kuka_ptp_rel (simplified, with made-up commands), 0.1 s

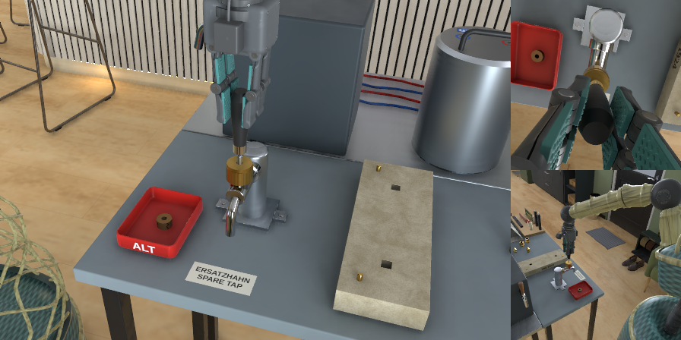R joints 156 1 19 97 -9 -61 121, 722 -61 248, 0 0 -100, 99 -17 0, 22. Torso joints 433. Camera 858 -672 595, -15 80 -59, 98 20 3

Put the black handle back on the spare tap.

PTP_REL {A1 0.74, A2 -2.61, A3 -2.52, A4 0.14, A5 4.02, A6 0.44, A7 8.47}
GRIP(0.2)
